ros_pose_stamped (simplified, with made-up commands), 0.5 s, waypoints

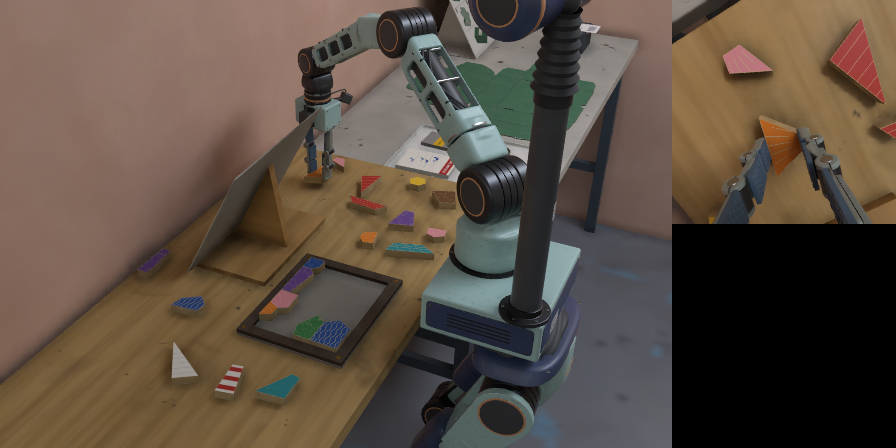R 560 -310 46, 0 0 -100, -97 23 0, 35. Base. Camera -345 1352 1086, 39 -75 -54, -89 -46 -1
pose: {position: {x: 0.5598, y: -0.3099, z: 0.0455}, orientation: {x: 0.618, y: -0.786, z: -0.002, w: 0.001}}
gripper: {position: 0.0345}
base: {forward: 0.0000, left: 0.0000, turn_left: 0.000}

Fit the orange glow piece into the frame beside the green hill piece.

pose: {position: {x: 0.4592, y: -0.3114, z: 0.0695}, orientation: {x: 0.505, y: -0.863, z: -0.003, w: 0.001}}
gripper: {position: 0.0288}
base: {forward: -0.0003, left: -0.0001, turn_left: 0.000}
